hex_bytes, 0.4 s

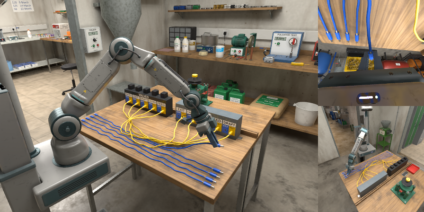R 228 554 814, 45 87 -19, 39 -1 92, 12. Base. Camera 664, -1 41 91, 100 4 0

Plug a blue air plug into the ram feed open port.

80291E6B863D8134F3FF3800800800
